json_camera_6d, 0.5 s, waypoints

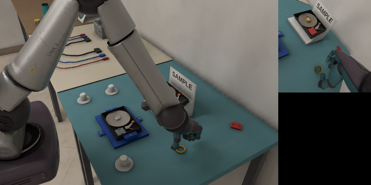R 144 169 839, 1 82 57, 64 -45 63, 28, tips 16 17 106, 16 77 108, 6 43 74, -10 40 66, -21 39 59. Base. Camera 668, -1 -82 -58
{"arm": {"position": [0.144, 0.169, 0.839], "rotation": [-0.771, -0.360, 0.526, 0.637, -0.448, 0.628], "gripper": 0.028, "thumb": [0.016, 0.017, 0.106], "index": [0.016, 0.077, 0.108], "middle": [0.006, 0.043, 0.074], "ring": [-0.010, 0.040, 0.066], "little": [-0.021, 0.039, 0.059]}, "base": [0.000, 0.000, 0.000]}

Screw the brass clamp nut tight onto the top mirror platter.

{"arm": {"position": [0.145, 0.206, 0.869], "rotation": [-0.782, -0.352, 0.514, 0.623, -0.453, 0.637], "gripper": 0.028, "thumb": [0.016, 0.017, 0.107], "index": [0.016, 0.077, 0.108], "middle": [0.006, 0.044, 0.074], "ring": [-0.010, 0.040, 0.067], "little": [-0.021, 0.039, 0.059]}, "base": [0.000, 0.000, 0.000]}
